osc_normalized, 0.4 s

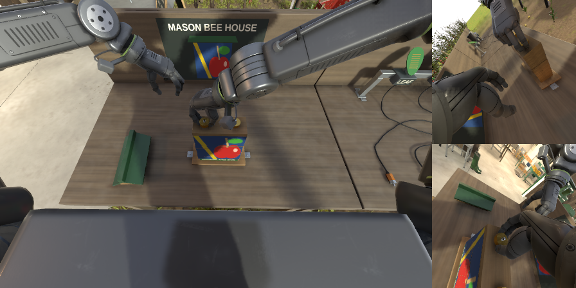R 376 35 214, 0 0 -100, 45 89 0, 19, tips 10 23 104, 20 55 105, 6 55 104, -8 34 50, -18 33 46. L 482 148 222, 0 1 -100, -6 100 1, 40, tips 13 -13 104, 20 -65 105, 5 -66 105, -8 -34 56, -18 -33 50. Base. Camera 119 1 564, 47 0 -88, 1 -100 0

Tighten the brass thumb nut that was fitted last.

[0.002, 0.005, 0.005, -0.008, 0.008, -0.565, 0.90, 0.004, 0.005, -0.007, 0.000, 0.000, 0.000, -0.006, -0.007, -0.003, 0.001, 0.005, -0.014, -0.001, 0.007, -0.010, -0.001, 0.002, 0.000, 0.000, 0.000, 0.000, 0.00, 0.000, 0.000, 0.000, 0.000, 0.000, 0.000, 0.000, 0.000, 0.000, 0.000, 0.000, 0.000, 0.000, 0.000, 0.000, 0.000, 0.000, 0.000]
